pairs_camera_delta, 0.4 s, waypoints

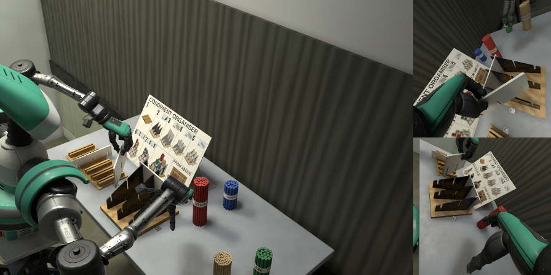R -100 242 1389, -3 82 57, 7 -57 82, 96, tips 15 -12 123, 21 106 124, 4 106 125, -13 107 122, -28 104 102. L -321 51 1639, -3 83 55, -100 -6 3, 0, tips 15 -39 124, 24 -53 125, 6 -53 125, -10 -40 59, -20 -38 54. Base. Camera 1194, 4 -82 -56

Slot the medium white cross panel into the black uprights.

R: position x=+0 y=+0 z=+0 rotation rx=+0.1 ry=+0.0 rz=+0.0 thumb thumb_x=+0 thumb_y=+0 thumb_z=+0 ring ring_x=+0 ring_y=+0 ring_z=+0 | L: position x=+32 y=+3 z=-57 rotation rx=+1.0 ry=-21.3 rz=-15.5 thumb thumb_x=+3 thumb_y=-22 thumb_z=-9 index index_x=-3 index_y=+12 index_z=-5 middle middle_x=-1 middle_y=+11 middle_z=-6 ring ring_x=+0 ring_y=+0 ring_z=+0 little little_x=+0 little_y=+1 little_z=+0 | base forward=+0 left=+0 turn_left=+0.0
